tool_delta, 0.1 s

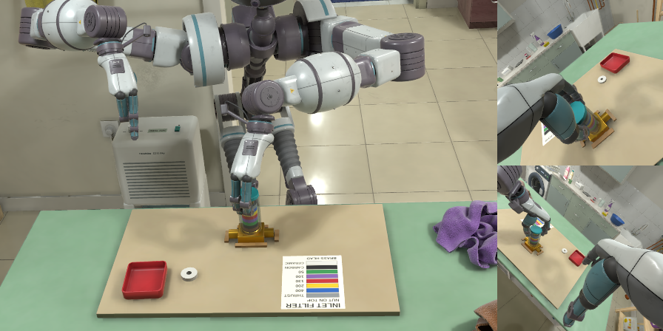R -355 812 1501, 0 100 0, 20 0 -98, 83, tips 21 -14 152, 22 126 154, 8 54 93. L -75 972 1352, -1 100 1, 25 -1 97, 46, tips 21 -23 153, 34 -89 155, 9 -89 154. Camera 1103, -4 54 84, 100 8 0

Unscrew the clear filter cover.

R499500500500500500499t500500500i500504498m500500500 L501499500501499450485t502481497i499510498m500507498
